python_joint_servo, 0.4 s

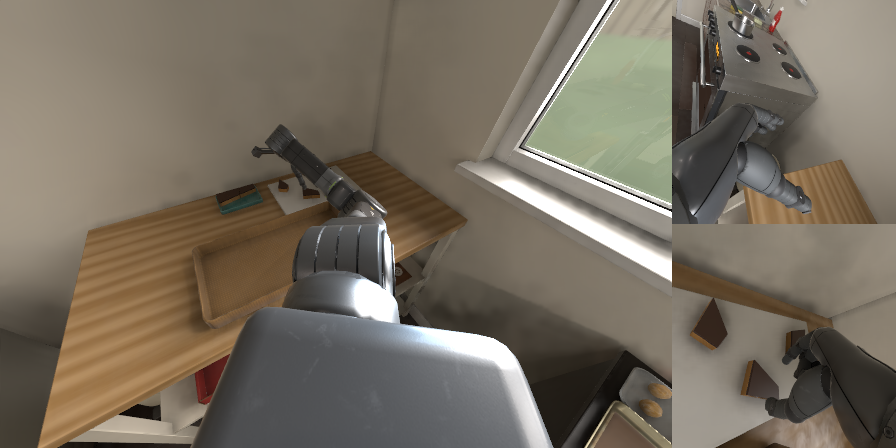R joints -11 57 43 84 14 -99 46, 209 -764 79, -23 0 -97, 0 -100 0, 33, tips 15 14 125, 15 79 125, 7 44 74, -10 40 66, -21 39 60. L joints 50 27 -40 140 20 -93 126, 440 32 301, 46 -81 -36, -84 -53 12, 96, tips 15 12 123, 21 -106 124, 4 -106 125, -13 -107 122, -28 -104 102. Torso joints 315. Base. Head -82 45. Camera 14 -83 559, 8 -70 -71, -99 -14 2
right.servo_j([-0.185, 0.991, 0.755, 1.474, 0.237, -1.727, 0.807])
right.gripper.move(0.033)
right.move_thumb(0.015, 0.014, 0.125)
right.move_index(0.015, 0.079, 0.125)
right.move_middle(0.007, 0.044, 0.074)
right.move_ring(-0.010, 0.040, 0.066)
right.move_little(-0.021, 0.039, 0.060)
left.servo_j([0.879, 0.470, -0.694, 2.435, 0.354, -1.620, 2.194])
left.gripper.move(0.096)
left.move_thumb(0.015, 0.012, 0.123)
left.move_index(0.021, -0.106, 0.124)
left.move_middle(0.004, -0.106, 0.125)
left.move_ring(-0.013, -0.107, 0.122)
left.move_little(-0.028, -0.104, 0.102)
torso.move(0.315)
base.move(0.000, 0.000, 0.000)
head.move(-1.432, 0.784)

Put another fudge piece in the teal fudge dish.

right.servo_j([-0.248, 0.974, 0.765, 1.501, 0.236, -1.695, 0.728])
right.gripper.move(0.032)
right.move_little(-0.021, 0.039, 0.059)
